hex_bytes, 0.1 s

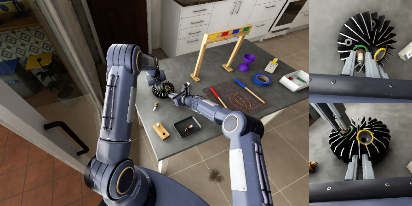R 104 702 626, -56 47 68, 77 0 63, 8. L 27 662 662, 23 95 20, 93 -28 24, 18. Camera 1532, 0 78 62, 100 1 0

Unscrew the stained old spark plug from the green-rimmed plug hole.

800800800800800800FFF800800800800800800FA7
